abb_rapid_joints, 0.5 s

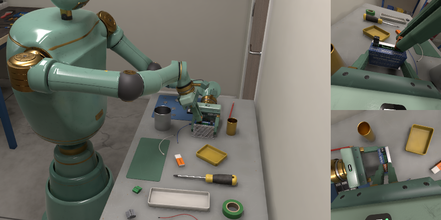R joints 92 -8 -102 72 88 -87 -72, 535 107 86, 43 3 -90, 8 -100 0, 12. L joints 42 21 -25 62 -109 90 -112, 557 113 26, 8 -92 -38, -100 -9 0, 80. Torso joints 327. Base. Camera 761 -1002 801, -27 81 -52, 95 31 0
T_ROB_R: MoveAbsJ [92.3,-7.6,-101.5,71.9,88.4,-87.2,-72.4], vmax, fine, tool0;
T_ROB_R: g_MoveTo 11.6;
T_ROB_L: MoveAbsJ [41.7,20.9,-25.0,61.7,-108.8,89.8,-112.2], vmax, fine, tool0;
T_ROB_L: g_MoveTo 79.7;
Set_torso [327.1];
Set_base [0.0,0.0,0.0];

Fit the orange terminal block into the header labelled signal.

T_ROB_R: MoveAbsJ [91.3,-7.8,-102.0,71.1,87.3,-86.3,-72.8], vmax, fine, tool0;
T_ROB_R: g_MoveTo 0.0;
T_ROB_L: MoveAbsJ [41.6,20.8,-25.4,61.0,-109.4,89.4,-112.7], vmax, fine, tool0;
T_ROB_L: g_MoveTo 69.4;
Set_base [-0.1,0.2,0.0];
